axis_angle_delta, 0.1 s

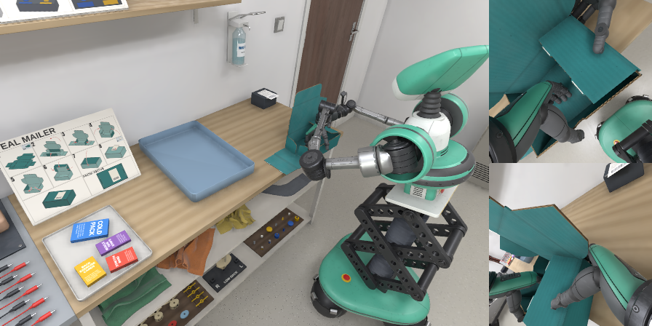R 548 -107 853, -26 93 -27, 95 20 -23, 96, tips 21 -11 124, 21 103 125, 4 106 126, -12 106 121, -28 104 103. L 456 8 817, -48 8 -88, -86 16 48, 75, tips 15 -2 124, 21 -92 124, 4 -91 126, -13 -92 122, -28 -93 108. Base. Camera -104 1180 1643, 53 -59 -61, -72 -70 5

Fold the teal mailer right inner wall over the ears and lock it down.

right position: 0.1 0.0 -1.9; rotation: 0.27 -0.57 -0.77 3.2; gripper: 9.6; thumb: -0.7 -0.1 -0.1; index: 0.0 0.2 -0.1; middle: 0.0 0.1 0.0; ring: 0.0 0.1 0.0; little: 0.0 0.0 0.0
left position: -0.2 0.1 -0.9; rotation: 0.47 0.88 -0.02 1.6; gripper: 7.8; thumb: 0.0 -0.3 0.1; index: 0.1 -1.1 -0.1; middle: 0.0 -0.1 0.0; ring: 0.0 0.0 0.0; little: 0.0 0.0 0.0
base: 0.0 0.0 0.0
